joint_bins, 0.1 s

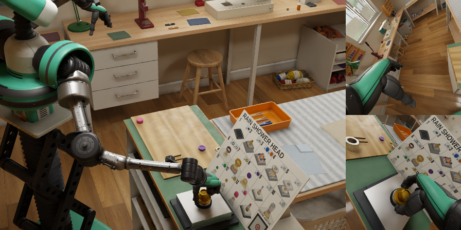R joints -44 39 65 74 87 -67 -61, 124 -709 85, -1 1 -100, 100 -9 -1, 56, tips 15 11 125, 24 82 126, 6 83 126, -10 40 66, -21 39 60. L joints 77 35 -53 117 54 -108 62, 453 88 405, 0 0 -100, -100 0 0, 96, tips 15 12 123, 21 -106 124, 4 -106 125, -13 -107 122, -28 -104 102. Torso joints 389. Base. Camera -844 -1313 1189, 66 50 -56, 61 -80 0

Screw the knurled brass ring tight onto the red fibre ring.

137 145 119 100 136 105 87 151 128 128 128 128 128 128 128 128 128 128 128 128 128 128 128 128 128 128 128 128 128 128 255 128 128 128 128 128 128 128 128 128 128 128 128 128 128 128 128 128 128 128
